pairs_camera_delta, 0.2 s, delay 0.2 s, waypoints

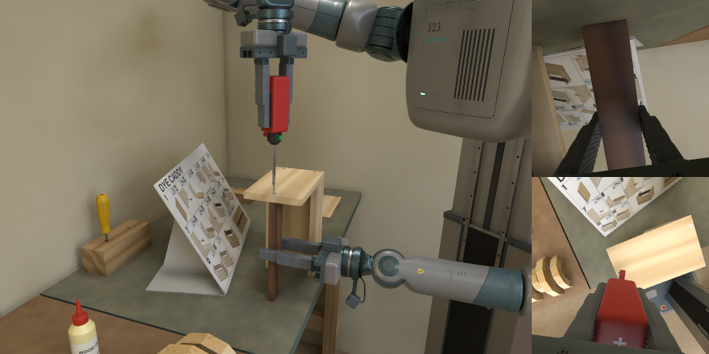R 16 -113 794, 0 96 29, 77 -18 61, 42. L 7 159 895, -94 -11 33, -35 28 -89, 50. Base. Camera 538, 0 -95 -30

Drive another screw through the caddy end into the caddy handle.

R: position x=+0 y=+14 z=+5 rotation rx=+0.2 ry=+0.6 rz=+0.0 grip=-10 | L: position x=+0 y=+0 z=+1 rotation rx=-0.2 ry=-0.5 rz=-0.2 grip=-10 | base forward=+0 left=+0 turn_left=+0.0
